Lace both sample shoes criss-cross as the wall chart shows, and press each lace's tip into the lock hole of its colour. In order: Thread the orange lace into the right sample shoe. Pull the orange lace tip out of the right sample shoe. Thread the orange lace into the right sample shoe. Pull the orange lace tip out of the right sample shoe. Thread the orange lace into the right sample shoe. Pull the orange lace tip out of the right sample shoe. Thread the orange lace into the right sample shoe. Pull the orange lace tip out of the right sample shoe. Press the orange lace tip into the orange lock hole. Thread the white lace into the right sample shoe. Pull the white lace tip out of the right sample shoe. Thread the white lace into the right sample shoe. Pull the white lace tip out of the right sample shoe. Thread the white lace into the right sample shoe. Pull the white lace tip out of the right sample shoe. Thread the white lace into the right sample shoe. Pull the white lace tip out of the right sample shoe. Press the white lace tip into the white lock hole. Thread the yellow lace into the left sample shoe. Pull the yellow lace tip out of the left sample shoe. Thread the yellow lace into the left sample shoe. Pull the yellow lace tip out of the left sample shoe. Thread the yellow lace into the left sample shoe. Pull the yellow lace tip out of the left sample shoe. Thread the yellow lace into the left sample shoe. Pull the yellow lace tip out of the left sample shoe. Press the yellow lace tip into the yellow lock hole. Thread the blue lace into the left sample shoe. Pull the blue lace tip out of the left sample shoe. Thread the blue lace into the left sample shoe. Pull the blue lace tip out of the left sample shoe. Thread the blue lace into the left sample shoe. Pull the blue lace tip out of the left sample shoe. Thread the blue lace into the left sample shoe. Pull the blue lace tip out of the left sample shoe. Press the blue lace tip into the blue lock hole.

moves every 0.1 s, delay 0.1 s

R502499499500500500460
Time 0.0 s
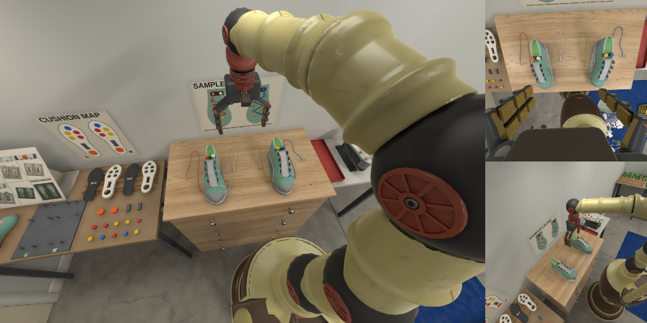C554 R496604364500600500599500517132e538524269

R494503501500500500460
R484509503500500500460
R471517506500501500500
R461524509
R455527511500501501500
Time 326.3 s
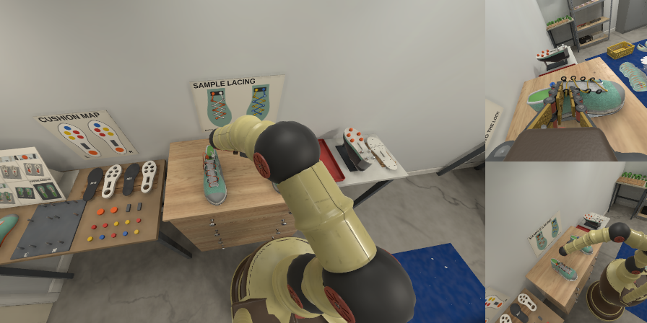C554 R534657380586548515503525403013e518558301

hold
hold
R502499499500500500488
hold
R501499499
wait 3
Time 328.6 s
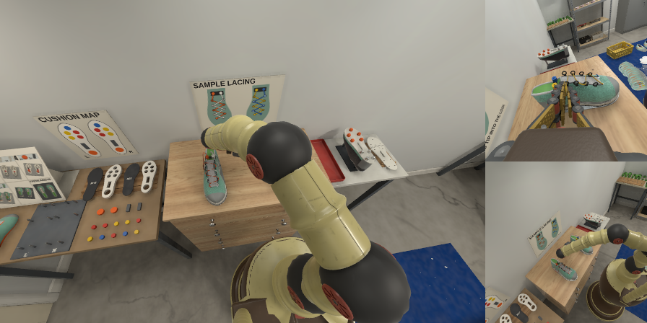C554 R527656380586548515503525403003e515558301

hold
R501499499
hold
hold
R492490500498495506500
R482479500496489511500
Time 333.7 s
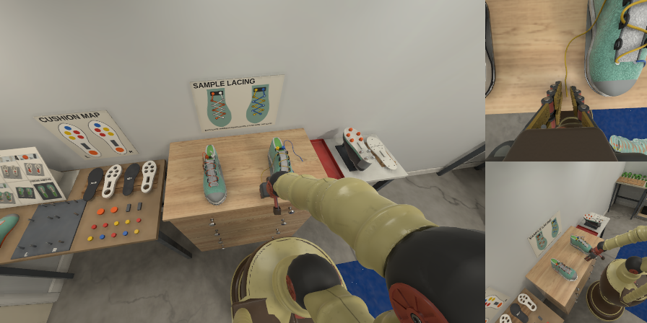C554 R523683343495594534599500516018e544541251

R502499502499500500500
R501498509491500499500e496502517
R499497516483500497500e491500540
R498496521478500496500e488500556
R498497521478500497500
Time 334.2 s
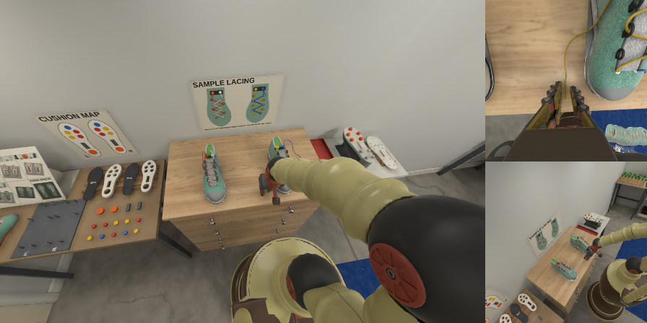C554 R523682348498599515599500516018e541541265

R499500514485500498500
R500501507493500499500
hold
R502499499500500500500
hold
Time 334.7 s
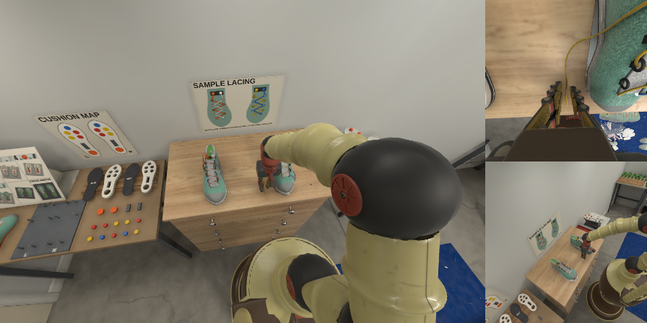C554 R522682351500600500599500516018e539542277

hold
R501500500
hold
R502502497500498500500
R501506493500494500500
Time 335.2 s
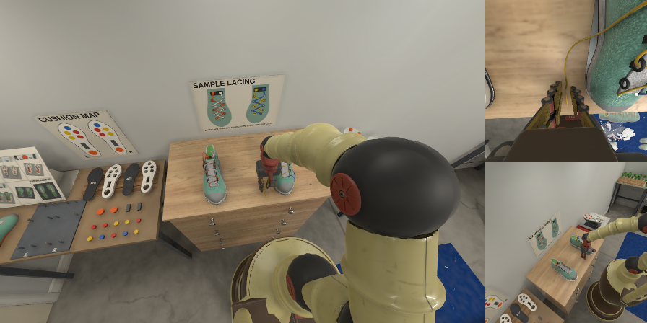C554 R522683351500600500599500517018e539542277

R501509492500493500500
R501509494
R501506498
hold
R501503500500500500482
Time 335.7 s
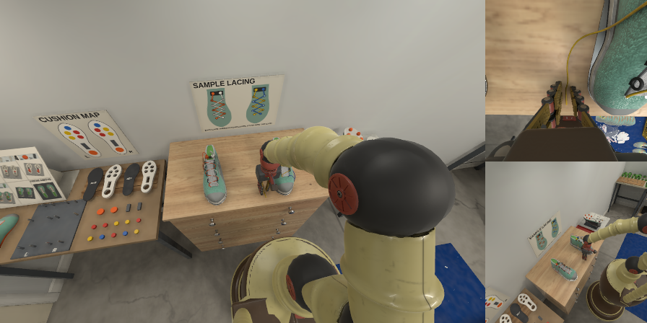C554 R522686349500600500597500523018e539543278

hold
hold
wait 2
R502503500500500500500
R503502500
hold
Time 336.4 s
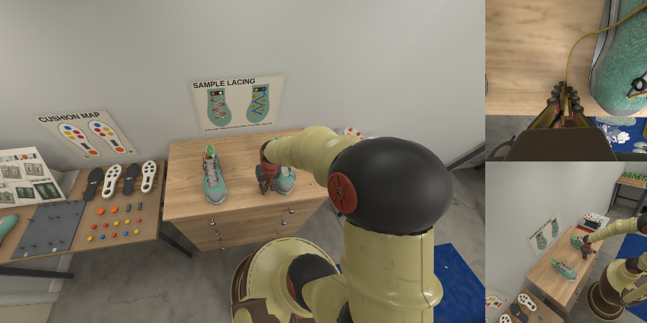C554 R522686349500600500597500523003e539543278

hold
hold
hold
hold
R502491500501499501500
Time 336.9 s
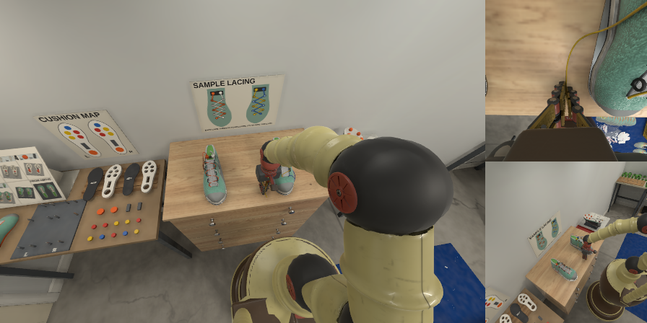C554 R522686349500600500597500523002e539543278

R502480502501498503500
R503470508504493510500
R506467512506488518500
R508466517509484523500
R509466519511483524500
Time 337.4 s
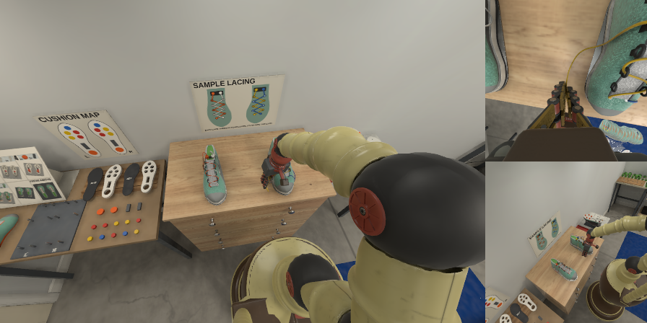C554 R524672354477597507591519538002e543540268

R508468520513483523500
R508469520515484523500
R509472521516485523500
R512474523518486523500
R513477524519487522500
